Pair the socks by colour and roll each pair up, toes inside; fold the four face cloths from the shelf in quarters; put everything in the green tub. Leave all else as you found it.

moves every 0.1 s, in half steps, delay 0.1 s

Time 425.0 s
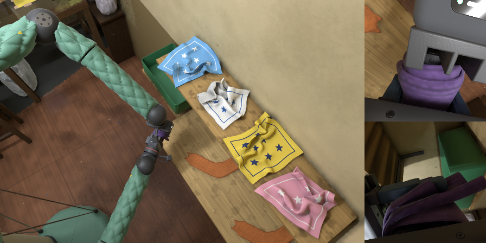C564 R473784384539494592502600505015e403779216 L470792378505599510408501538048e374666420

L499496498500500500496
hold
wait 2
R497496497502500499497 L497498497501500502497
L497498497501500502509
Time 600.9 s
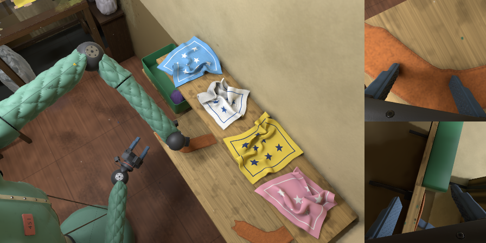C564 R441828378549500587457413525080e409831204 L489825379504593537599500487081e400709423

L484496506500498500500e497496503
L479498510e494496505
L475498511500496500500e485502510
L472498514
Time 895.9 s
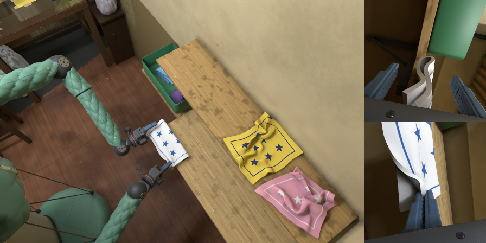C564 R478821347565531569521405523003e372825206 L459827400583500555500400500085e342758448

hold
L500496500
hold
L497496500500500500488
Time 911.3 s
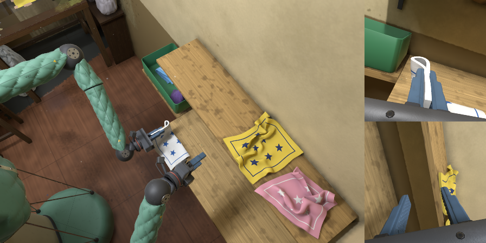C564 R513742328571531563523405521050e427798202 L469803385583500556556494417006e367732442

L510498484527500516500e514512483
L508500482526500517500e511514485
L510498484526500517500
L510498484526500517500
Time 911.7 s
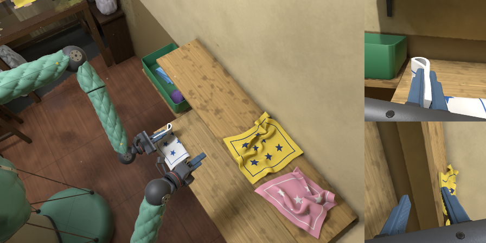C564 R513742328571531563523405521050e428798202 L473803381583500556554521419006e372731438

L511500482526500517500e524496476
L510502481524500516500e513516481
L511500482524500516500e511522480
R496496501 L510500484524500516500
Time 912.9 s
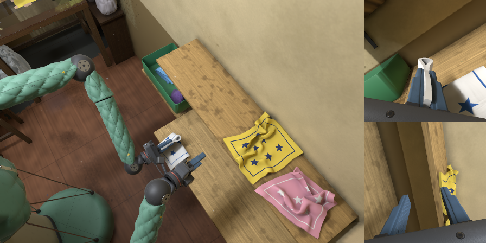C564 R513742328571531563523405521050e427798202 L481806370583500556538574444006e382731426

L511508480522500516500e509528477
L511510480523500514500
L513510478523502514500
L512514477523502514500e521510466
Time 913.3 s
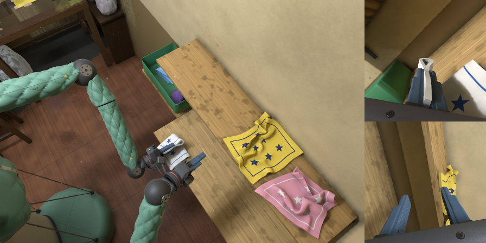C564 R513742328571531563523405521050e427798202 L484809365583500556528587459006e386734420

L513512478520500514500e509528474
L510514481520500514500e505536475
L508514482519500513500
L508512482518500511500
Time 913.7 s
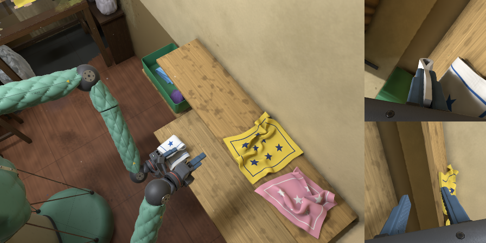C564 R513742327571531563523405521050e428798202 L487812361583500555519594471006e387737417

L508510482516500510500
L508508485513500509500
L508508485513500509500
L507508486513500509500
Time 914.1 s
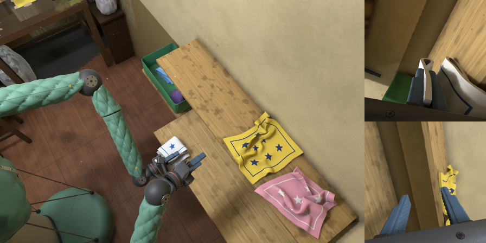C564 R513742328571531563523405521050e427798202 L489815357583500555512598483006e390738412

L507510486513500509500
L505508488512500508500
L505506490511500506500
L502502493507500505500
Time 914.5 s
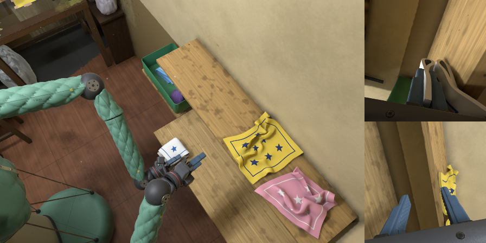C564 R513742328571531563523405521050e427798202 L491817354583500555505600492006e393738407

L500500494503500503500
L499498498501500502500
hold
hold
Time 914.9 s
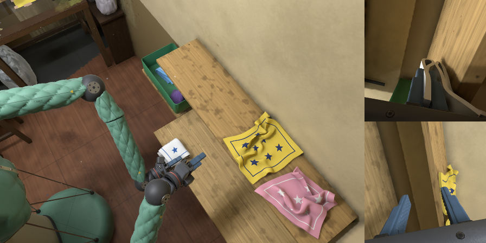C564 R513742328571531563523405521050e427798202 L492818353583500555503600496006e394738405

hold
hold
L496496501
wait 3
L498494501502500499503
L498492501502500499510
L497490500500500500500
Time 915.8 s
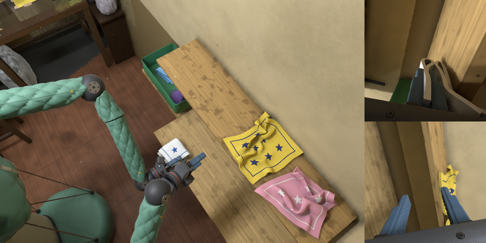C564 R513742328571531563523405521050e427798202 L492818353583499555503600496013e394737405

L497488500500500500508
L497488500
hold
hold
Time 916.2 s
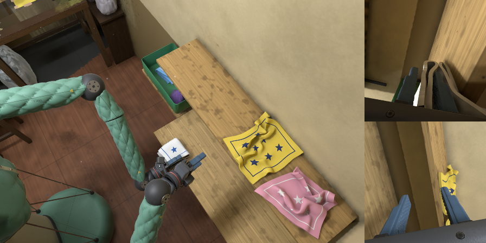C564 R513742328571531563523405521050e427798202 L492816353583499555503600496024e394737406

L498496501
L499496498
L500496494
L504496489
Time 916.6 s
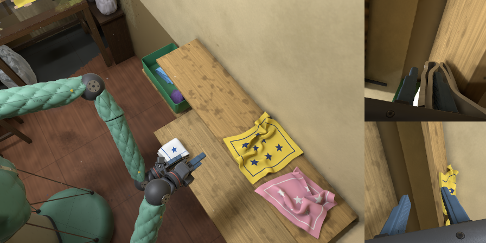C564 R513742328571531563523405521050e427798202 L492816353583499555503600496024e394736406

L507496486
L508496485
L508496482
L510496481
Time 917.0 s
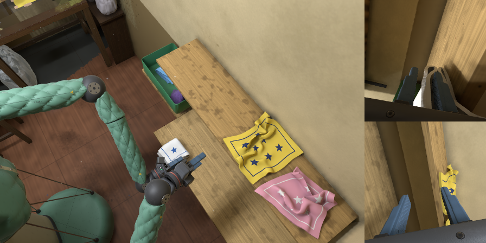C564 R513742328571531563523405521050e427798202 L493816350583499555503600496024e395737403

L510496481
L510496484
L507496486
L505496490
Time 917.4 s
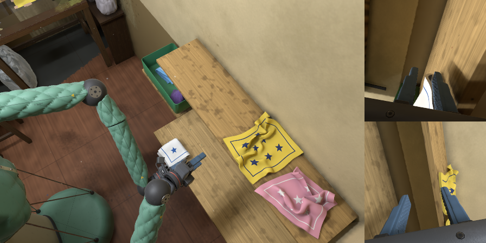C564 R513742328571531563523405521050e427798202 L496816346583499555503600496024e396738399

L502496493
hold
L499498498
hold
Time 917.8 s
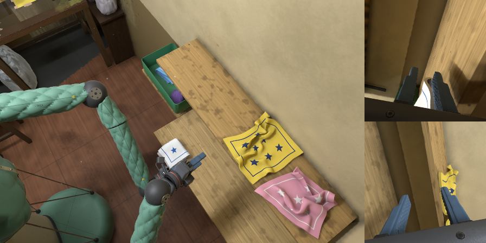C564 R513742328571531563523405521050e427798202 L497816345583499555503600496024e397739398

hold
L488496495497500500504
L475496487496500498508
L463496479493500495500
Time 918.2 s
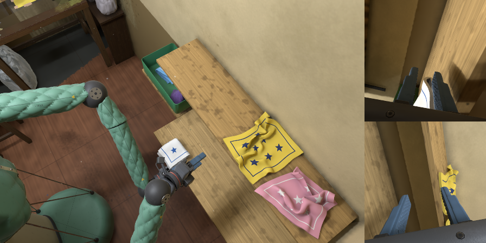C564 R513742328571531563523405521050e427798202 L496816344583500555503600495032e397739398

L455498473491500492504
L448498468488500492500e496520493
L446498468487500491504
L455498475484500487500
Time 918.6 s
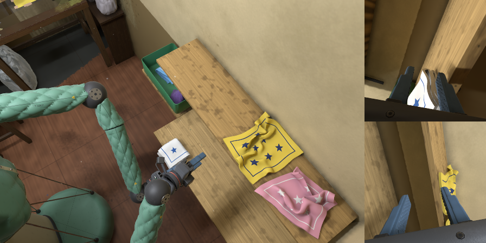C564 R513742328571531563523405521050e427798202 L486816338583500555508599488040e395741399

L463500482481500487503e480544507
L471500491477500486500e474548512
L476500497472500479503
L479500503462500472500
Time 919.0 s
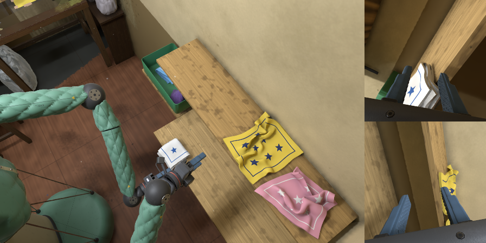C564 R513742328571531563523405521050e428798202 L479817334583500555520593470046e390750402

L478502505453500467504
L478504508445500463500
L478504511439500460503
L478504514437500457500
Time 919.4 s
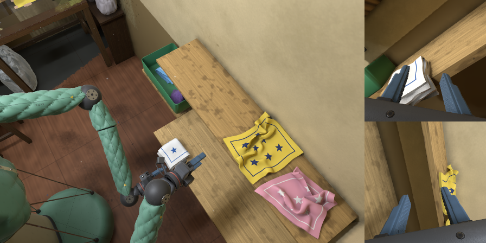C564 R513742328571531563523405521050e427798202 L476818336583500556539572442053e384758406

L479504515435500456503e449558518
L479504515433500453500e449558515
L481504514434500454504e449556512
L483506514437500457500e450554509
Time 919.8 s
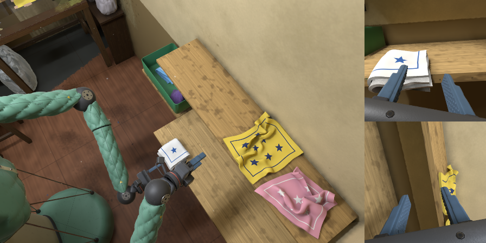C564 R513742328571531563523405521050e428798202 L471820339583500556555514418060e370773412

L486504515442500460504
L488506513446500462500
L489506512446500462504
L491506513443500462500e459540498
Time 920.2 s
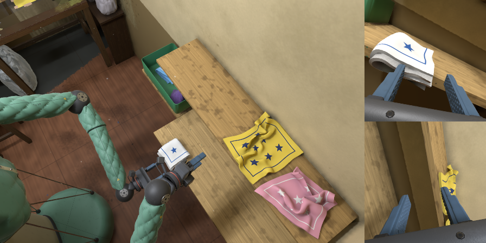C564 R513742328571531563523405521050e428798202 L469821342583500556552465422068e359783413

L489506515442500460504e459538498
L489506515441500459500e456538495
L489508515442500460505e457540493
L492508512443500462500e461536491
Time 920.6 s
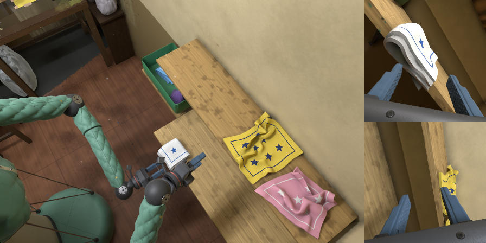C564 R513742328571531563523405521050e427798202 L467823345583501556536423448077e350791413

L492508512445502463504e464534492
L493506514447500464500e465530490
L493506514454500468504e470526489
L495504510461500473500e478520490
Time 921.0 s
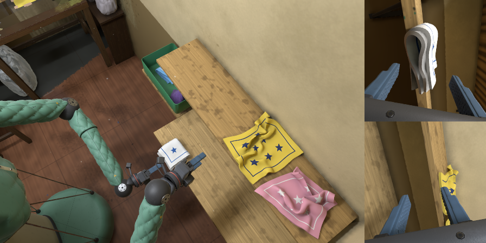C564 R513742328571531563523405521050e428798202 L466825347583501555516404477085e344796412

L497502508468500478505
L498502507478500484500
L501500507487500491500
L507498508493500495500
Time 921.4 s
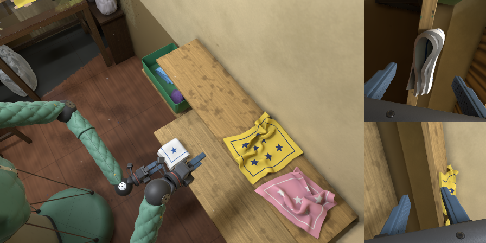C564 R513742328571531563523405521050e428798202 L466826349583500555502400498090e339800411

L512496511
L522496516
L528498521
L531498524
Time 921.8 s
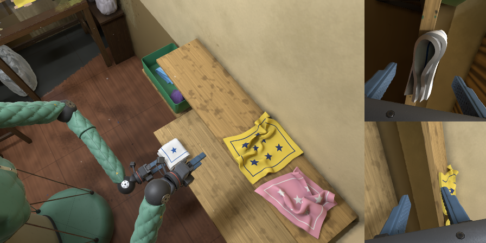C564 R513742328571531563523405521050e428798202 L470826352583500555500400500090e339800411

L530496522e521486500
L522496516e520488501
L515494511
L504498505
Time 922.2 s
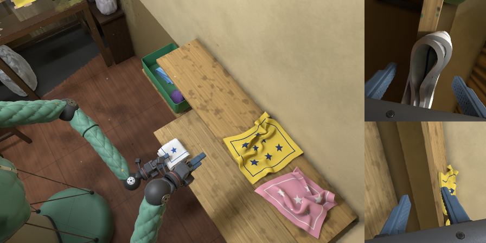C564 R513742328571531563523405521050e428798202 L476827356583500555500400500090e342798411

hold
L497498500
hold
L498496501500500500490
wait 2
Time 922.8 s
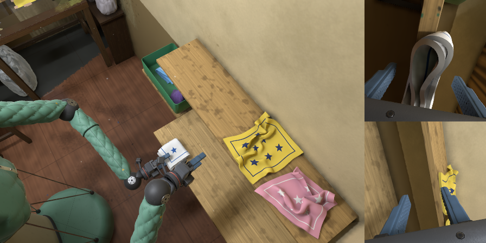C564 R513742328571531563523405521050e428798202 L477826356583500555501400500090e343797411

hold
L497496500500500500490
hold
L497494500500500500490
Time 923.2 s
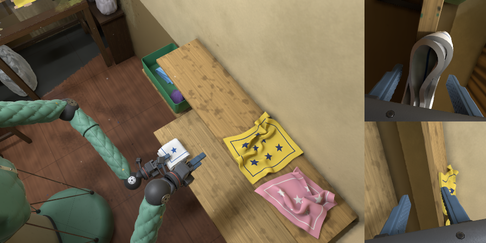C564 R513742328571531563523405521050e428798202 L477826356583500555501400500070e343797411

L497492500
L497490500499500498490
L497490500
L497492500500500500490
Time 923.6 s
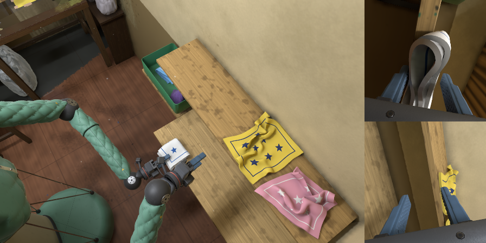C564 R513742328571531563523405521050e428798202 L477825356583500555500400500050e343797412

L497492500
L497492500500500500490
L497492500
L498492501500500500497
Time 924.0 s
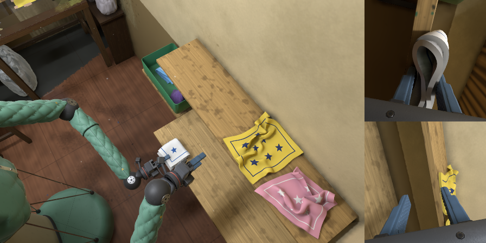C564 R513742328571531563523405521050e428798202 L477825356583501555501400500031e343797412

hold
hold
L497496500499500498490
L497496500499500498490
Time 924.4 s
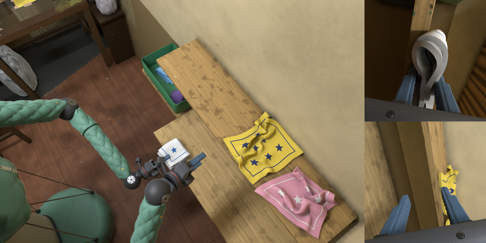C564 R513742328571531563523405521050e428798202 L477824356583501555501400500021e343797412

L497496500500500500490
L497496500500500500490
L497496500500500500490
L498496501502500499507
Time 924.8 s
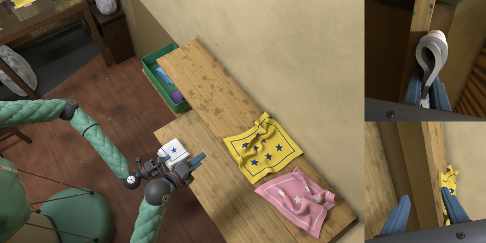C564 R513742328571531563523405521050e428798202 L477824356583501555501400501013e343797412

hold
hold
hold
hold
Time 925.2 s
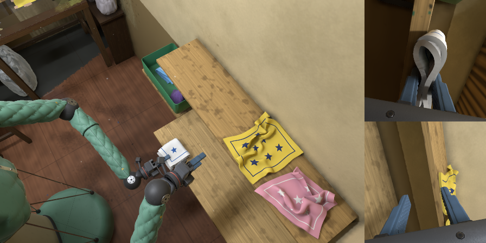C564 R513742328571531563523405521050e428798202 L477824356583500555500400500020e343797412

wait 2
L498496501500500500490
L502496499500500500490
L505496496499500498490
L505496496499500498494
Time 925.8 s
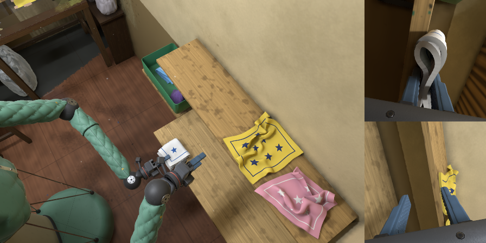C564 R513742328571531563523405521050e428798202 L477824356583500555500400500013e343797412

L504496499500500500494
L503496500500500500495
L503496500499502498495
L503496500499502498495
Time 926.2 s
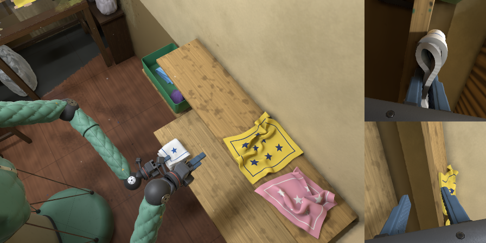C564 R513742328571531563523405521050e428798202 L477824356583500556501400500010e343797411

hold
hold
L501492502
L500484503498500501500
L498472504497500505500
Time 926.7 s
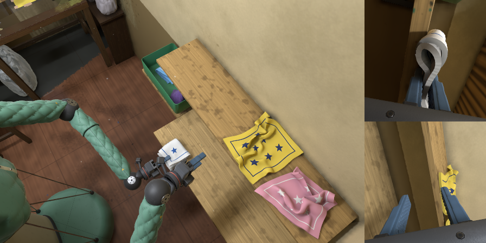C564 R513742328571531563523405521050e428798202 L477824355583501555501400500010e343797411

L494462508495500507500
L489458509494500508500
L485454510492500509500e500484521
L486448512491500511500e502480524
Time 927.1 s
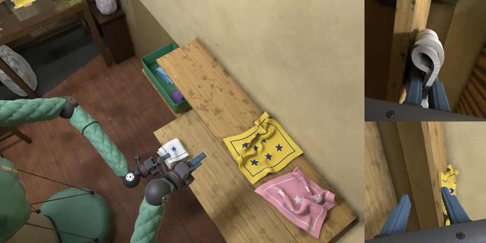C564 R513742328571531563523405521050e428798202 L476816357583507555506400504010e342795416

L485444513491500513500
L485446513491500513500
L483446517491500513500
L483450517491500513500
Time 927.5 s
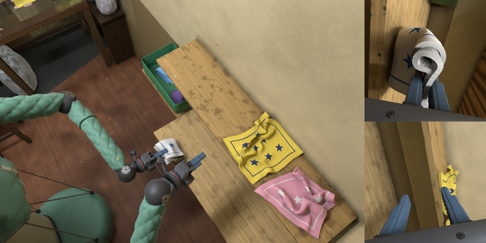C564 R513742328571531563523405521050e428798202 L474807359582517554514402510010e341792420

L483454520491500513500e501480523
L480460525491500513500
L476462534491500513500
L473462545491500513500
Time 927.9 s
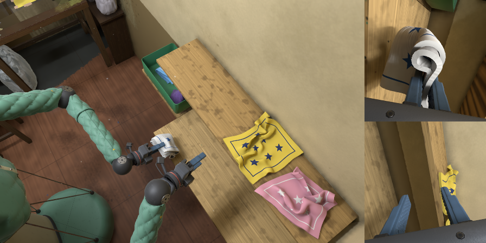C564 R513742328571531563523405521050e428798202 L470797364580530552525405517010e339788427

L467462557492498515500
L462462567492498515500e468468552
L459464575489500515500e460464558
L456464583489500515500e452462560
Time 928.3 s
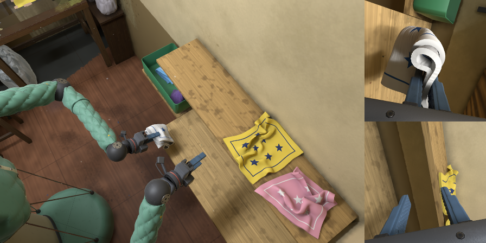C564 R513742328571531563523405521050e428798202 L464790375576540551533408522010e334783435

L451464590489500515500e444460561
L451462593490500516500
L452466597489500518500
L455468595489500518500
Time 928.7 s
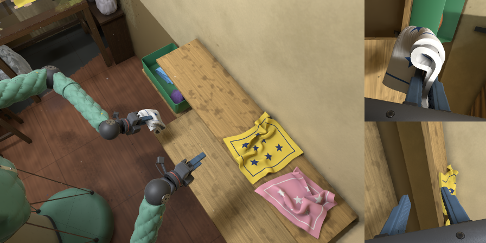C564 R513742328571531563523405521050e428798202 L454782396571553547544415529010e318772451

L455470595489500515500
L456470593489498515500e443448547
L458472592489498518500
L465476585489500518500
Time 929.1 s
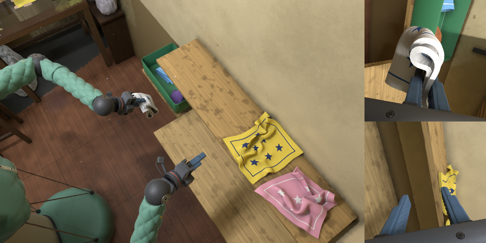C564 R513742328571531563523405521050e427798202 L446777413565562543552422535010e307765459

L472482577489500518500
L478482566489500518500
L483484557489500518500
L492488552489500518500
